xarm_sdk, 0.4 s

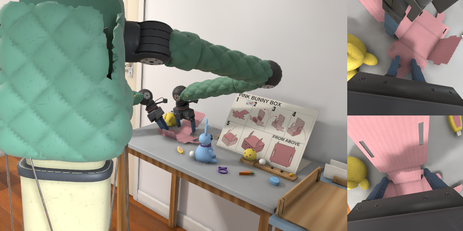R 678 -412 36, 22 -21 -95, -67 -75 1, 95. L 683 -300 17, -18 -59 -79, -96 29 0, 30. Camera -1146 -321 707, 95 -1 -32, 1 -100 6
right.set_servo_cartesian([677.8, -412.0, 35.6, 179.4, -17.6, -41.5])
right.set_gripper_position(732)
left.set_servo_cartesian([683.2, -300.1, 17.4, 179.9, -38.1, -106.8])
left.set_gripper_position(231)

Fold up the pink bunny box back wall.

right.set_servo_cartesian([662.9, -398.1, 45.9, 180.0, -29.8, -41.9])
right.set_gripper_position(654)
left.set_servo_cartesian([682.8, -299.7, 11.3, 179.8, -37.7, -106.5])
